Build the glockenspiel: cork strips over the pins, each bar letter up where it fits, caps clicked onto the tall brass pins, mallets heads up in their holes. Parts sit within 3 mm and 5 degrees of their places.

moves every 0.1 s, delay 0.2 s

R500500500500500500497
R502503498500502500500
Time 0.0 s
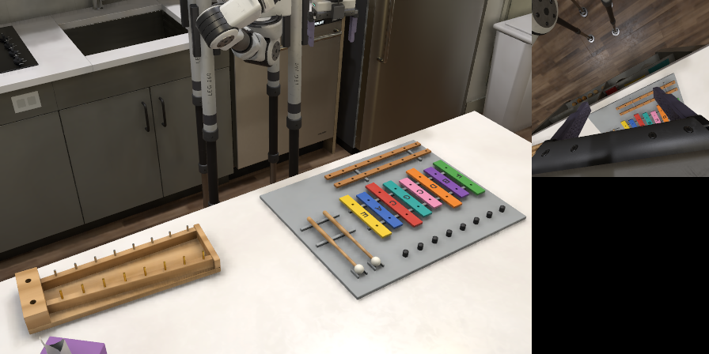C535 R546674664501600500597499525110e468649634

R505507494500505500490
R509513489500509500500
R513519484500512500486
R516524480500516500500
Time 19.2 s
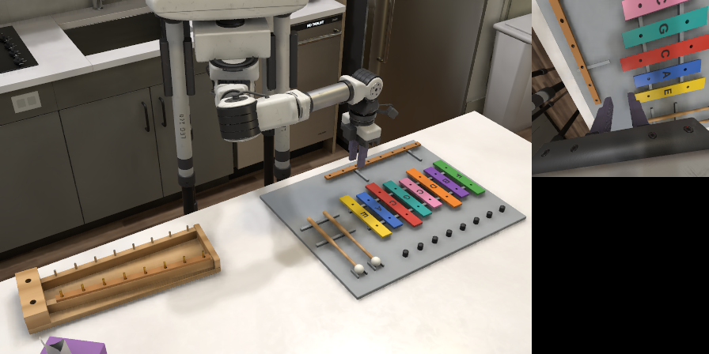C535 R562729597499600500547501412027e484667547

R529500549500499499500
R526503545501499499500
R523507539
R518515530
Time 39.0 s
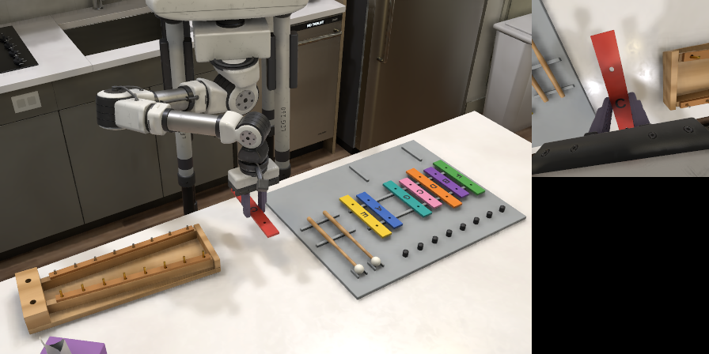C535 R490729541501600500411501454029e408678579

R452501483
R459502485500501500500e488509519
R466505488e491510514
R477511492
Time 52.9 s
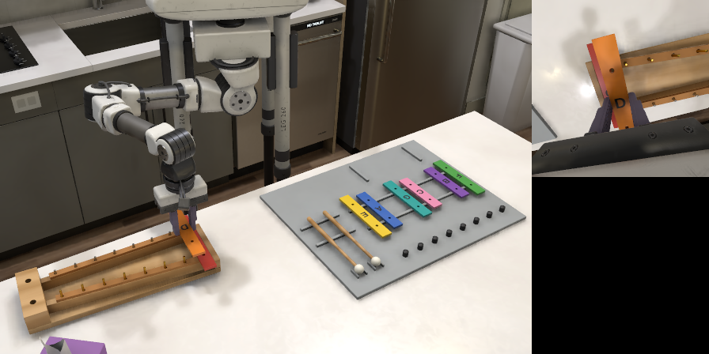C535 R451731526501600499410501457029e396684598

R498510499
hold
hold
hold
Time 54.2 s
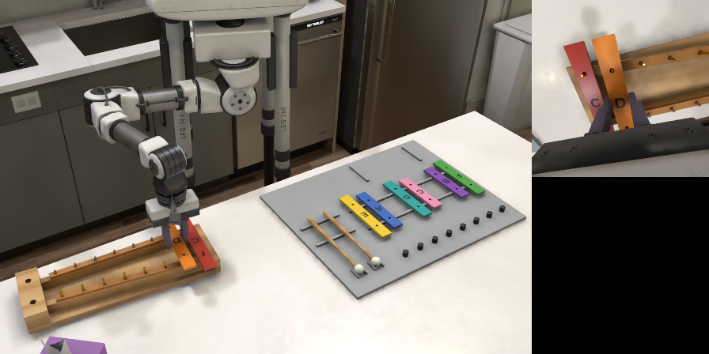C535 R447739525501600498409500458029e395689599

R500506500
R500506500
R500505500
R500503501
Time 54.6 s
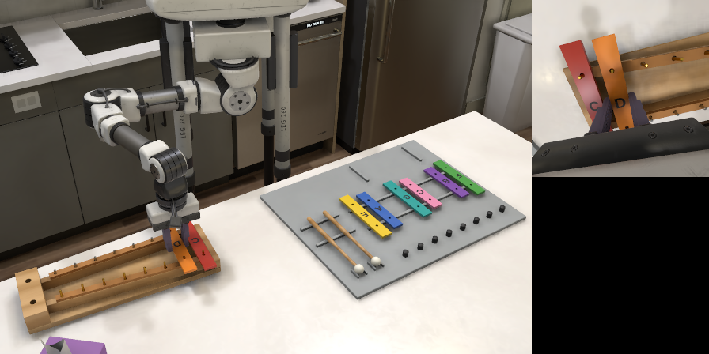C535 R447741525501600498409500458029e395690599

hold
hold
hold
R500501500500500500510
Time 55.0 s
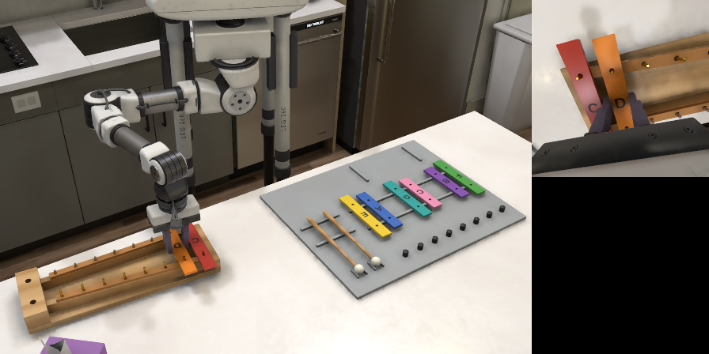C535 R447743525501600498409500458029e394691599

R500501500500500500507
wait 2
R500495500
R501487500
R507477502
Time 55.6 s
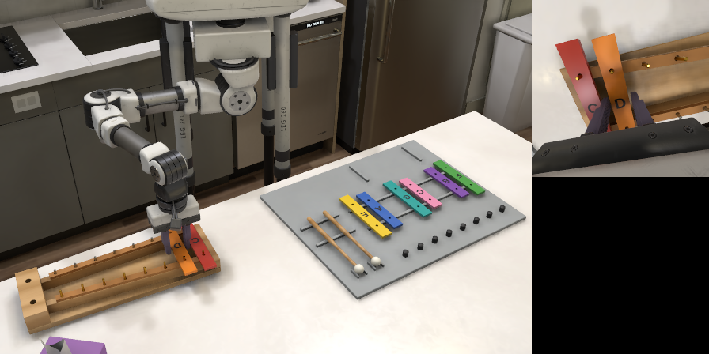C535 R447743525501600498409500458036e394691599

R516469505
R530470510500499500500
R543480514
R552491517501499500503
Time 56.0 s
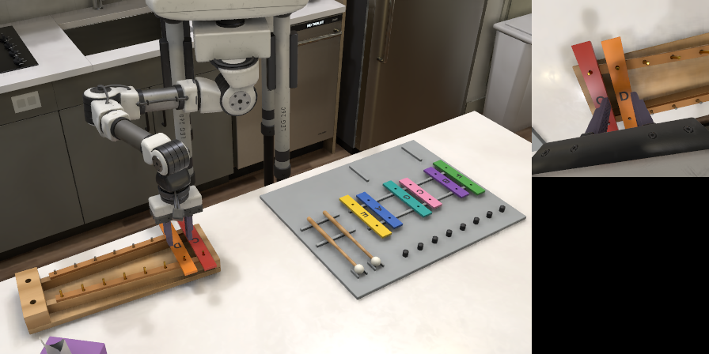C535 R450735526501600498409500458036e395686598

R555497518501499500500
R555499519501498500504
R555500519e519495470
R555500519500499500500e522496468
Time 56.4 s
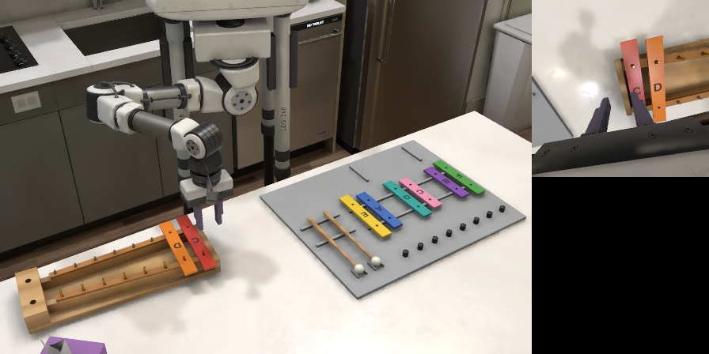C535 R469729532501600498410500456036e400681590

R555500518500499500500e527493466
R555500519
R555500519500499499500
R555501519500499499500
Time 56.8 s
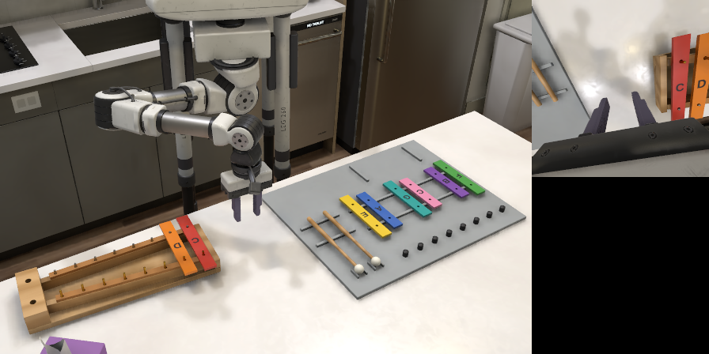C535 R491729540500600499411500455040e409678577

R556500518
R556500519500498500500
R555500519
R555500519
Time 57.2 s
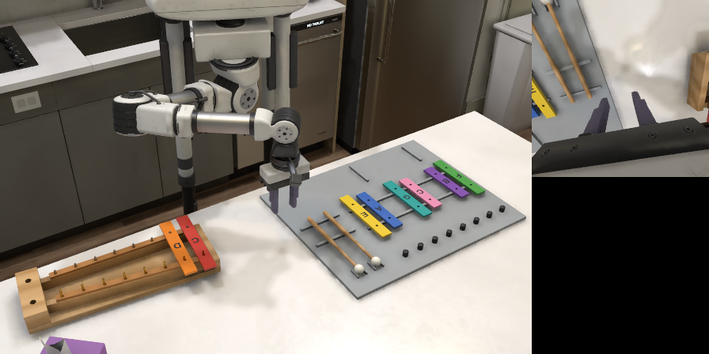C535 R513729548501600499411500454040e424674564

R555500518500499499500
R555500518
R554500518501499500500e556499483
R551502518501499500500
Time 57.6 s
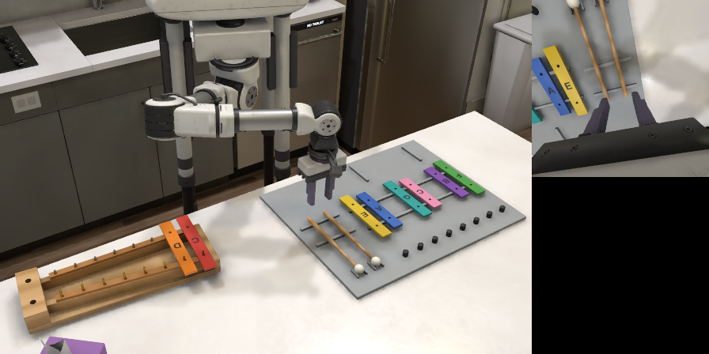C535 R536729555500600499412500452040e445670553

R547506516500499499500
R537513512499499499500
R525521508
R513525504
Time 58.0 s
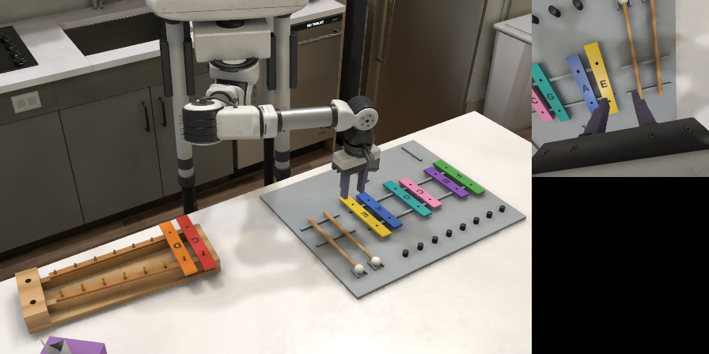C535 R556731562500600501413501451040e467670547

R505524501
R501518501
R500512500
R500507500
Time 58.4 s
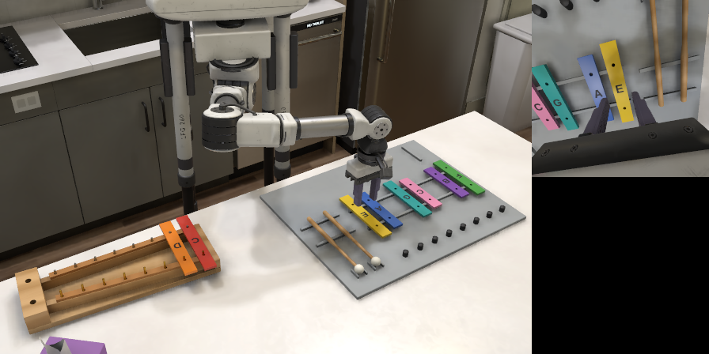C535 R563739565501600500413501450040e475673545

hold
hold
R499500500
hold
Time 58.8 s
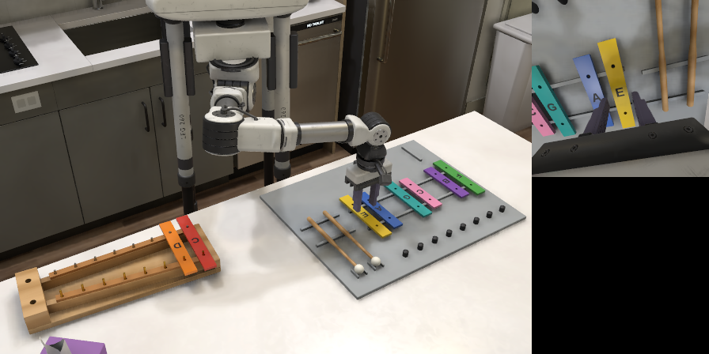C535 R563743565501600500413501450040e475675545

R500501500500500500497
R502506498
R503511497500499501500
R502515497
R501515499
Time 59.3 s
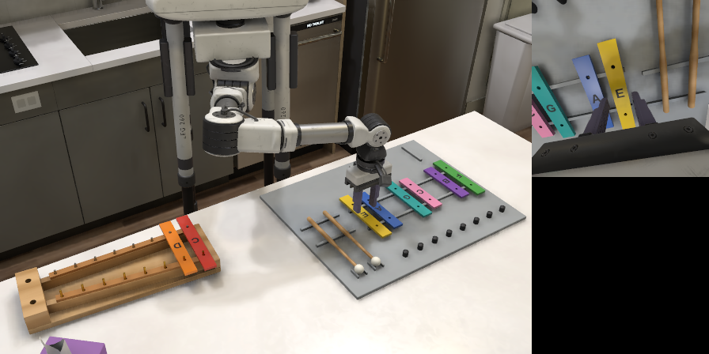C535 R564744564501600500413501450038e475675545

R500512500
R500509500
R500506500
R500504500
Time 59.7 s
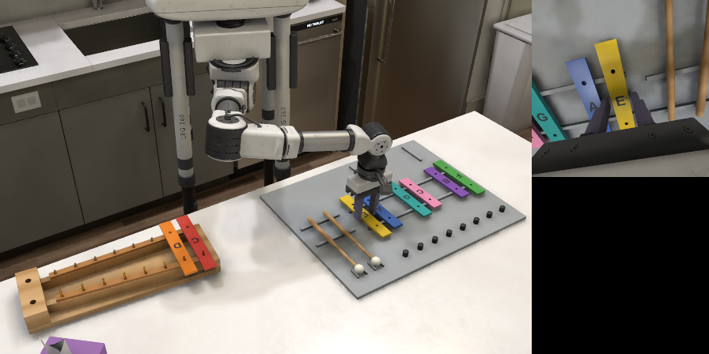C535 R564750564500600500414500449037e477678544

hold
hold
R500500500500500500482
hold
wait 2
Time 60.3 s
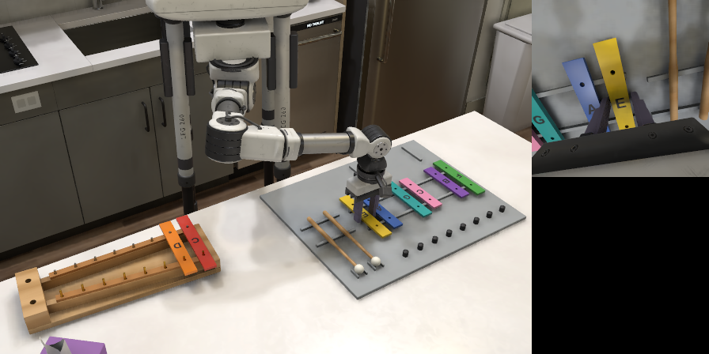C535 R564751564500600500414500449037e477679544

hold
hold
R500499500
R500493500
R500485500
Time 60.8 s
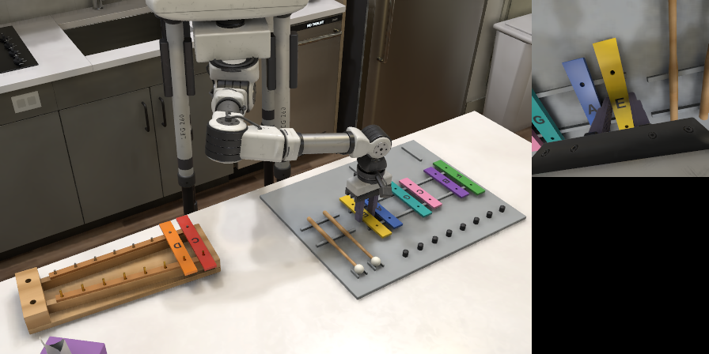C535 R564751564500600500414500449029e477679544

R500481500
R500481500
R500486500
R500491500
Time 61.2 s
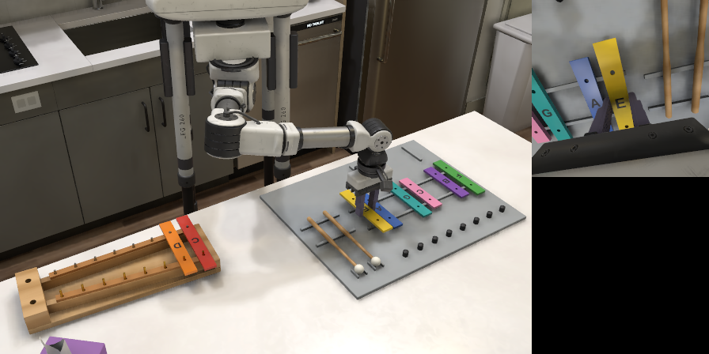C535 R564746564500600500414500449029e476676545

R500496500
hold
hold
hold
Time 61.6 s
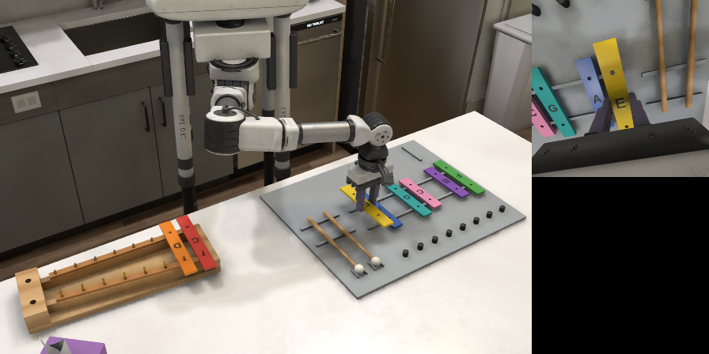C535 R564742564500600500414500449029e476674545

R499491500
R497481499
R487470496
R475468492500501500500e472488505
R460476487e457493507
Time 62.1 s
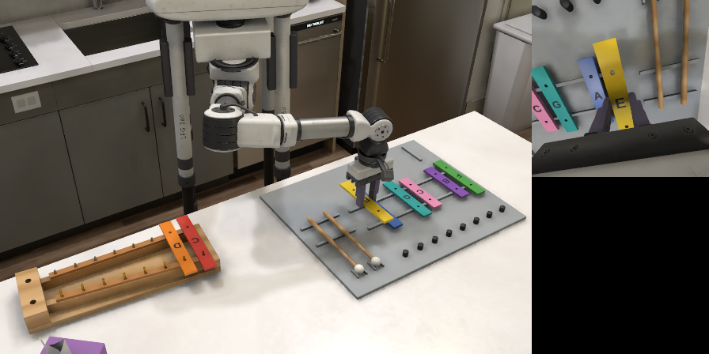C535 R563738563500600500414500449029e475673546

R450488482e447500509
R444497480500501501500
R443498480
R442500481500502501500
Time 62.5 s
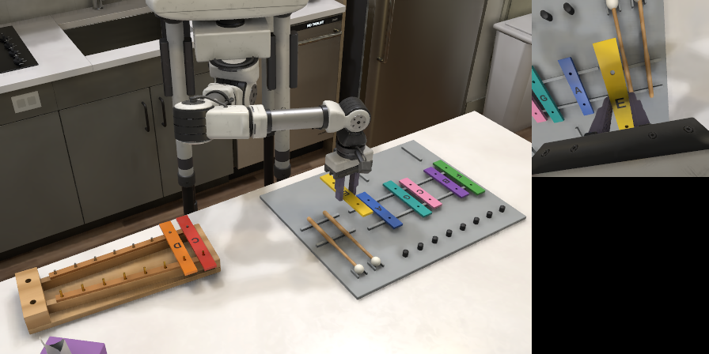C535 R546729558501600500413500450029e459669548

R442500481
R443500481
R443500481500501500500e451513529
R443500480e454514531
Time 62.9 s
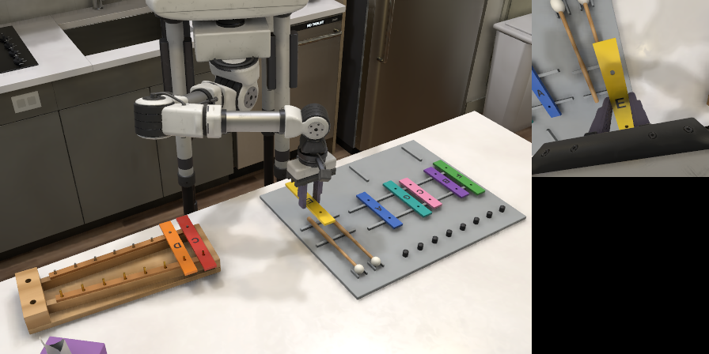C535 R523729550500600499412500452029e436671557

R443500480501501500500
R443500480
R443500481500502500500
R443500481
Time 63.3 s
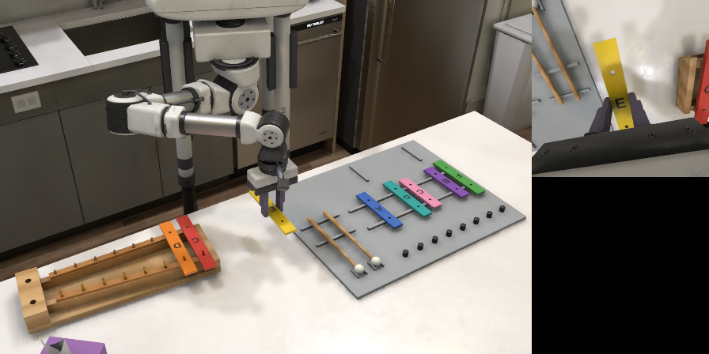C535 R500729542501600500412501453029e417676569

R443499481
R443499481500501501500
R443499480
R443500480500501500500
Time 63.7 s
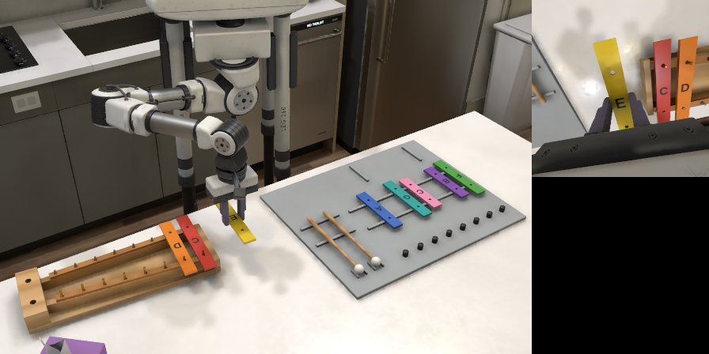C535 R477729534501600499411501455029e404680584

R444500481500501500500
R448500482
R453500484499501501500e493507513
R459503486
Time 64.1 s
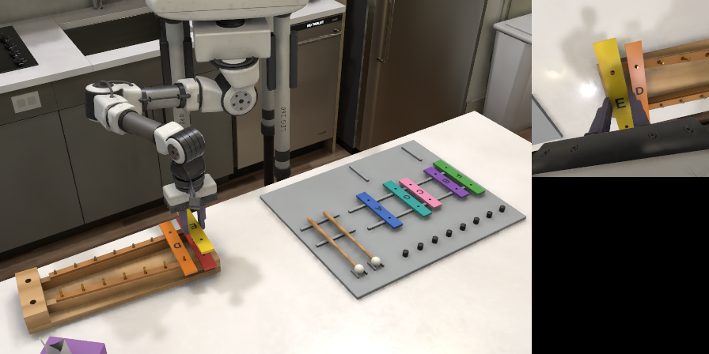C535 R455729526501600499410501456029e398682594

R466506489500501500500
R477512492
R487515495
R495514498
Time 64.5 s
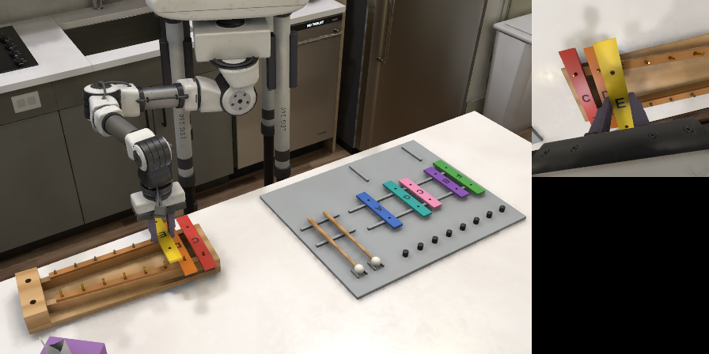C535 R439731521501600499410501457029e395685599

R498510500
hold
R500501500
hold
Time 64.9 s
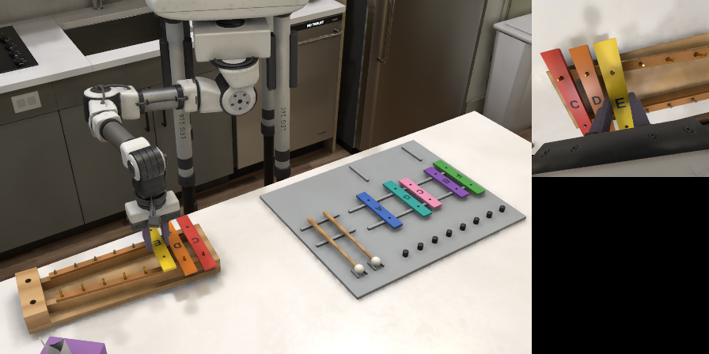C535 R437736520501600499410500457029e395688600

hold
R500501500
R500502500
R501504500
R501505500
R500506500
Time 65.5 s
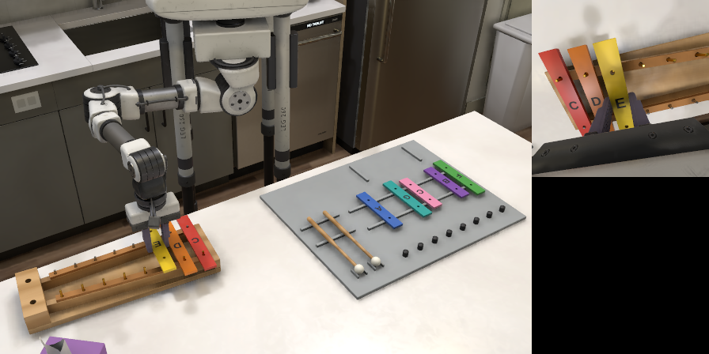C535 R437737520501600499410500457029e395688600

R500506500
R500506500
R500506500
R500506500
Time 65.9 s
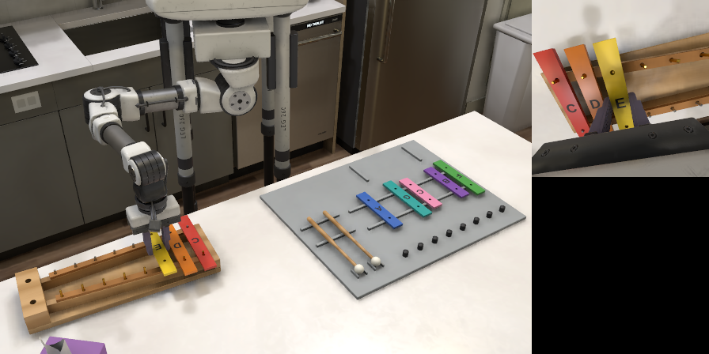C535 R437739520501600499410500457029e394689600

R500506500
R500506500
R500504500
R500502500
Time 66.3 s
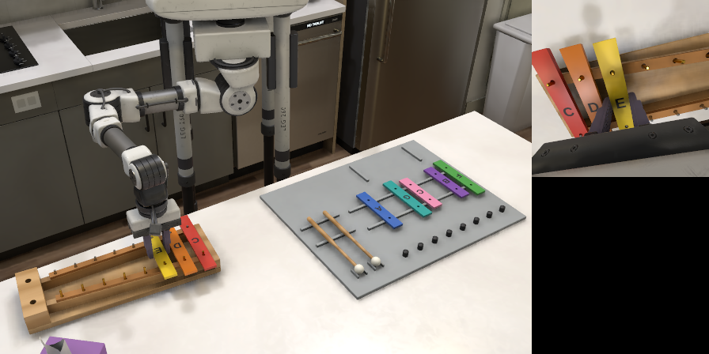C535 R437742520501600499410500457029e394690600

hold
hold
R500501500500500500510
R500501500500500500507
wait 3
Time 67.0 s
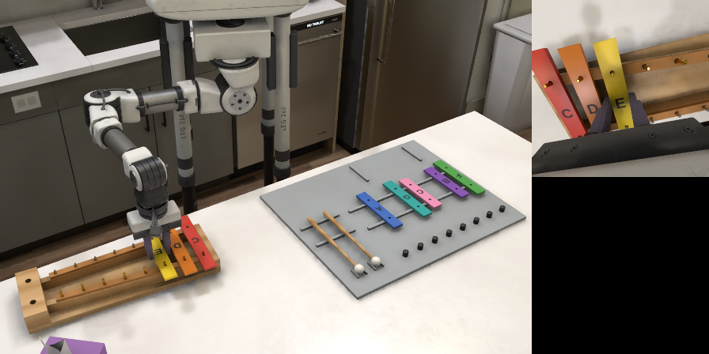C535 R437743520501600499410500457029e394691600

hold
R501495500
R501487501
R507477503
R515469506
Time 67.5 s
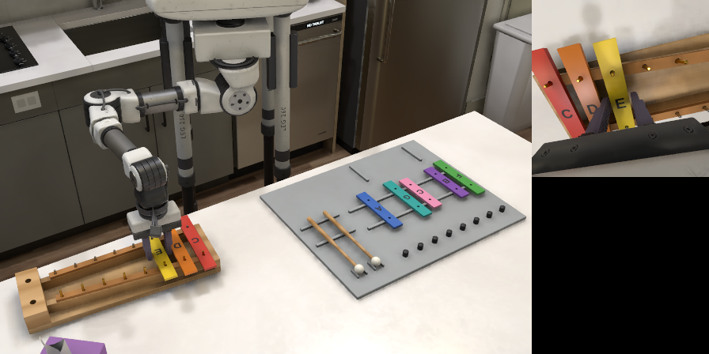C535 R437742520501600499410500457036e394691600

R529470510500500500503
R542480516
R551491520500499500500
R554497521
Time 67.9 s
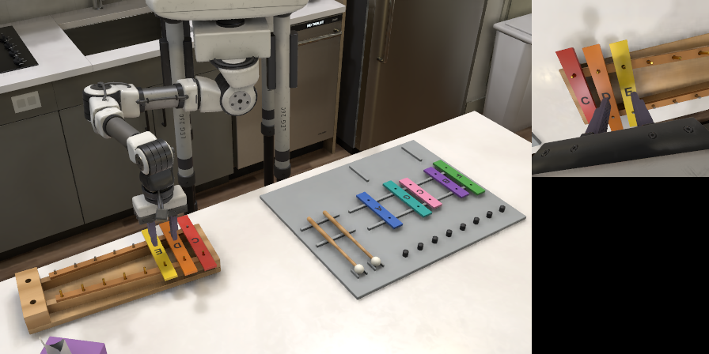C535 R443732522501600499410500457036e395685599

R554500521
R554500521501499499500
R554500521e516495474
R555500521500499500503e519497470
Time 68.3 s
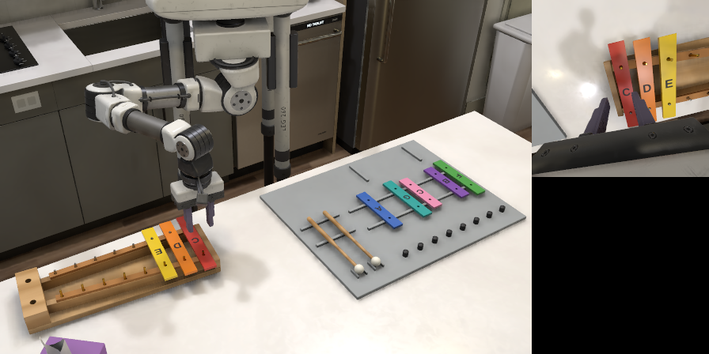C535 R464729530500600499410500456039e399681593

R555500521500499500500e522494469
R554500521
R554500521
R554500521500499499500
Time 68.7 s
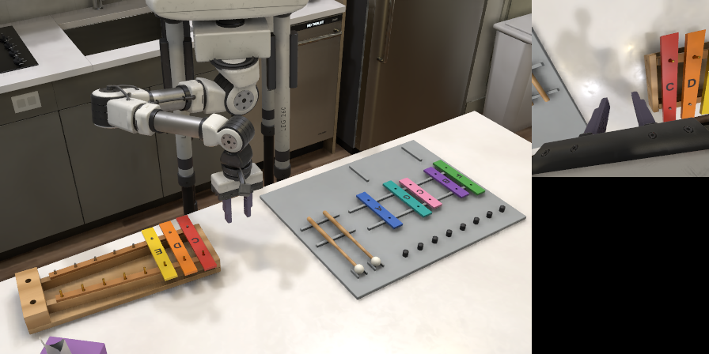C535 R486729539500600499411500455039e406679581

R555500521
R554500521500499500500
R554500521500499500500
R554500521
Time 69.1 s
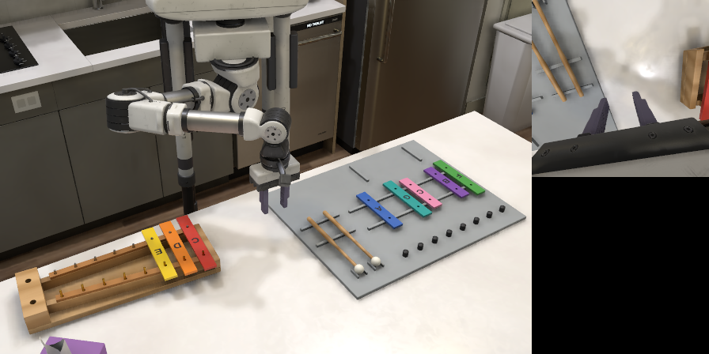C535 R507729548501600499411500454042e419674568

R555500521
R555500521500499499500e554495475
R554500521
R554500522
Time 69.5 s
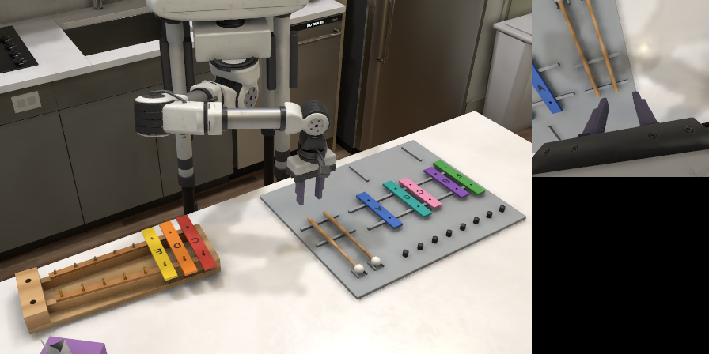C535 R529730556500600500412500453042e439670556

R554500521500499500500
R555499521
R554500521501499499500
R554500522500499499500
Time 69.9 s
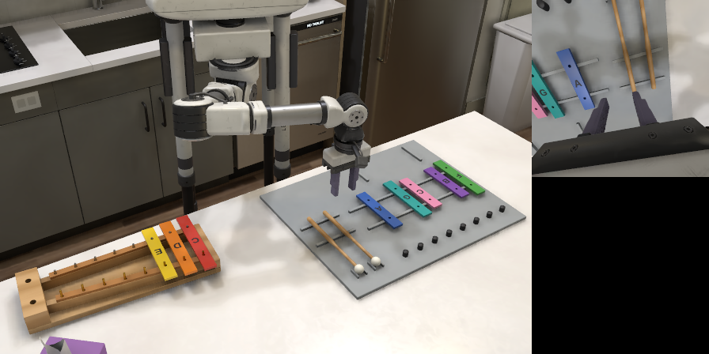C535 R551729565500600500412500452042e462667548

R554500521500499499500
R554499521
R550502520500499499500
R545506518
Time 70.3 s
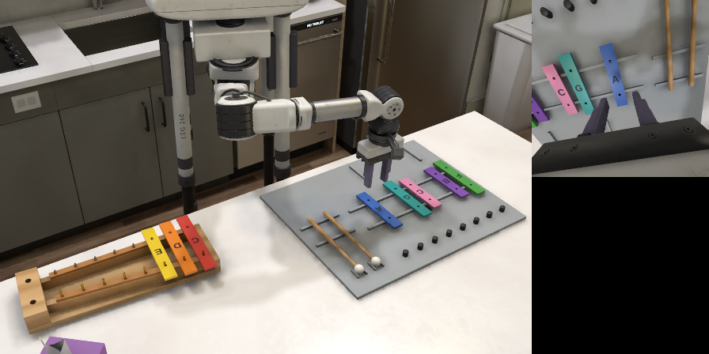C535 R573730574500600501413501451042e486666548

R536513514
R524521509
R513526504
R505524501500499500500
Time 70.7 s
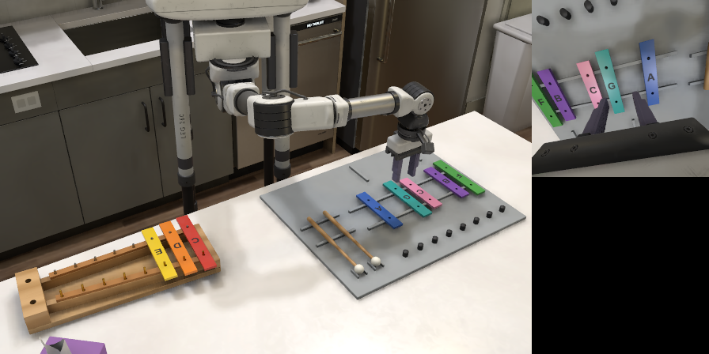C535 R591732581500600501413501450042e506668551

R501518501
R500513500
R500507500
hold
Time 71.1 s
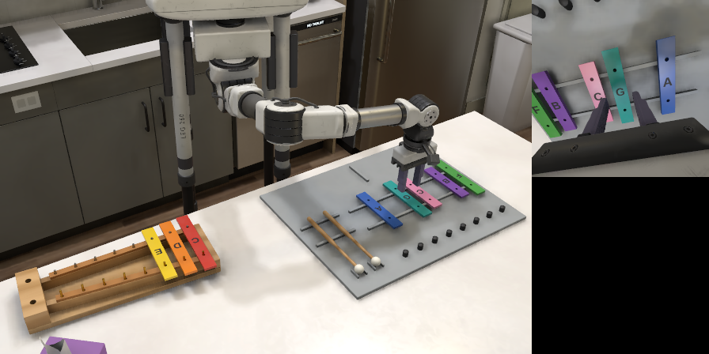C535 R595741582500600501414501449042e510673551

hold
hold
R500506499500500500496
R500512500499500500500
R500516500
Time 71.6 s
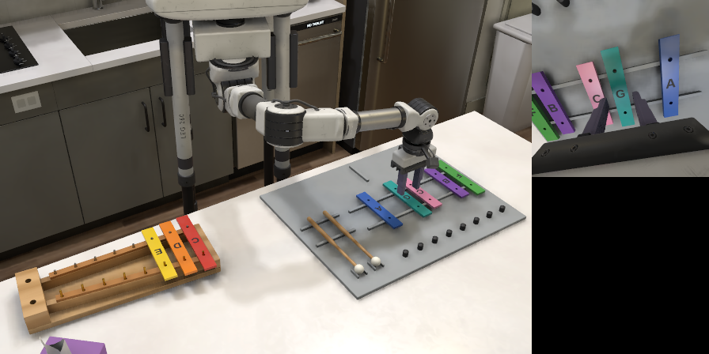C535 R595743582501600501414501449042e510674551

R501515501
R500512500e503510499
R500509500
R500506500
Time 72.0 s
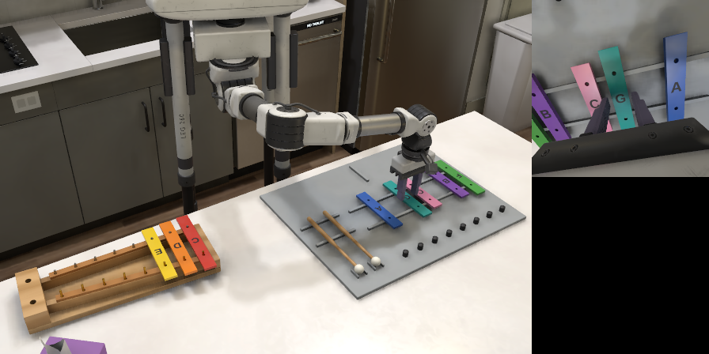C535 R595748582500600500414501449038e511676551

R500504499
hold
hold
R500500500500500501481
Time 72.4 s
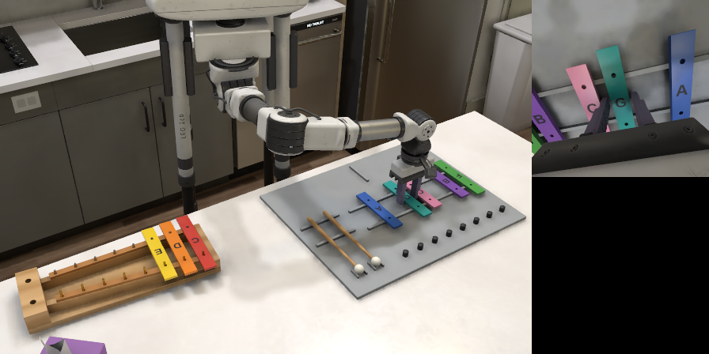C535 R595751582500600500414501449038e511678550

hold
hold
hold
hold
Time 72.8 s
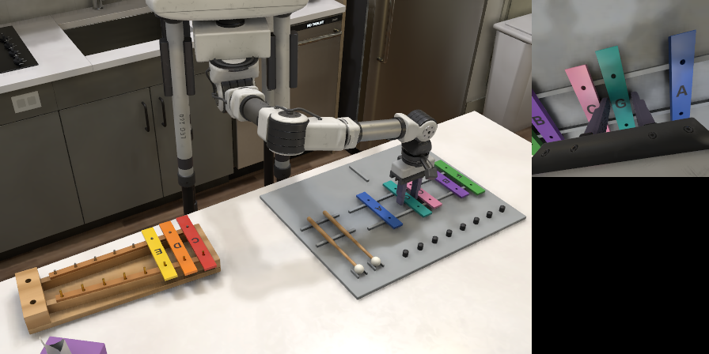C535 R595751582500600500414500450038e512678551

hold
R500499500
R500492501
R500485501
R500481500
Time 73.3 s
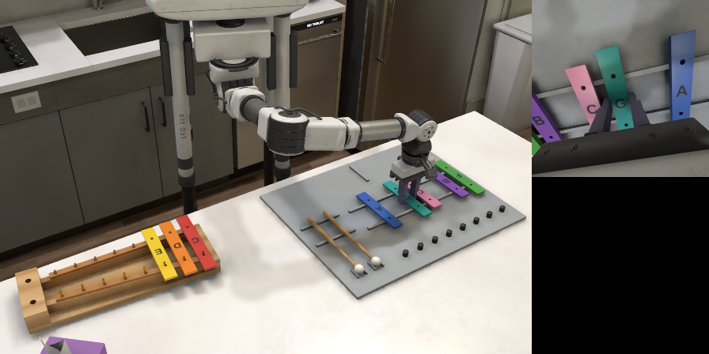C535 R595751582500600500414500450029e512678551

R500482500
R500486500
R500491500
R500496500
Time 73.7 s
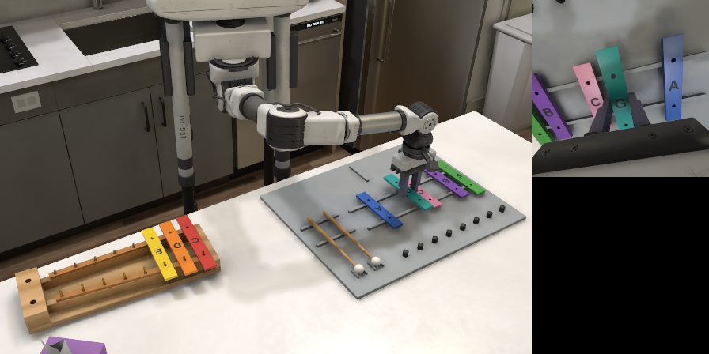C535 R595745582500600500414500449029e511675551

hold
hold
R499491500
R497481499
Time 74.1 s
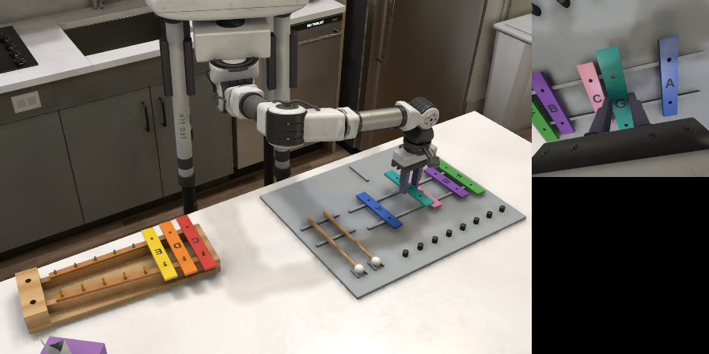C535 R595743582499600500414500449029e511674551

R488471495
R476468490500501500500
R462475484
R451487481500501500500
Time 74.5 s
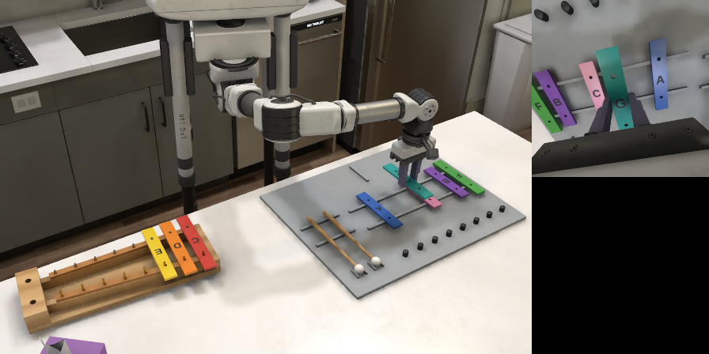C535 R592735581500600500414500449029e508671551

R445496478
R445499478
R445500478500501501500e441502497
R444500478e440505500
